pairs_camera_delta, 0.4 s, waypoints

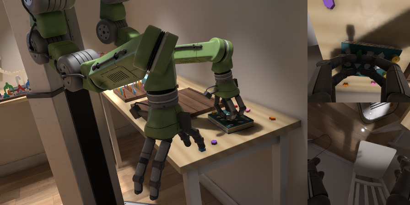R 42 141 586, 15 93 34, 59 -36 73, 126, tips 19 -94 133, 18 94 134, -18 95 134, -18 -94 134. L 282 53 1013, 26 89 37, -40 -25 88, 8, tips 18 12 131, 18 -12 131, -18 -12 131, -18 11 131. Base. Camera 454, -16 -93 -34

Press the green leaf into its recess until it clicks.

R: position x=+0 y=+0 z=+0 thumb thumb_x=+0 thumb_y=+0 thumb_z=+0 index index_x=+0 index_y=+0 index_z=+0 middle middle_x=+0 middle_y=-1 middle_z=+0 ring ring_x=+0 ring_y=+0 ring_z=+0 | L: position x=+0 y=+6 z=+3 rotation rx=-0.4 ry=-0.2 rz=+0.8 grip=-7 thumb thumb_x=+1 thumb_y=-5 thumb_z=+0 index index_x=+0 index_y=+8 index_z=+0 middle middle_x=+0 middle_y=+7 middle_z=+0 ring ring_x=+0 ring_y=-6 ring_z=+0 | base forward=+0 left=+0 turn_left=+0.0
